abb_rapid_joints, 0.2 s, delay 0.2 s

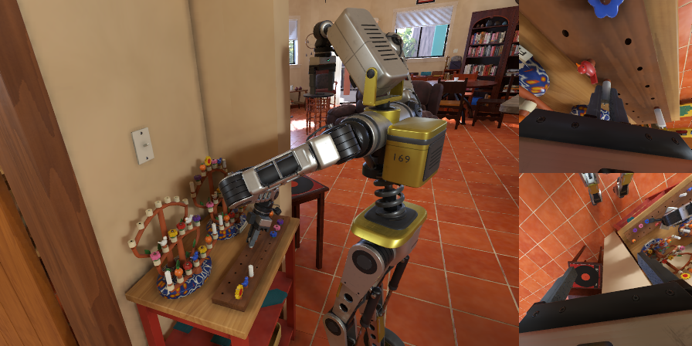R joints 151 27 -108 93 -36 101 -118, 327 -97 1329, 0 0 -100, 0 100 0, 110. L joints 59 54 -101 112 41 -85 142, 356 305 813, 14 40 -91, -94 34 0, 14. Torso joints 477. Base. Camera -334 864 1456, 68 -62 -38, -69 -72 -6
T_ROB_R: MoveAbsJ [151.4,27.0,-108.2,93.2,-36.1,100.6,-117.6], vmax, fine, tool0;
T_ROB_R: g_MoveTo 110.0;
T_ROB_L: MoveAbsJ [59.3,54.4,-100.8,112.4,40.9,-84.9,141.6], vmax, fine, tool0;
T_ROB_L: g_MoveTo 14.1;
Set_torso [477.5];
Set_base [0.0,0.0,0.0];

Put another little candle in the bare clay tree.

T_ROB_L: MoveAbsJ [61.5,56.8,-99.0,116.4,43.2,-87.9,140.3], vmax, fine, tool0;
T_ROB_L: g_MoveTo 11.2;
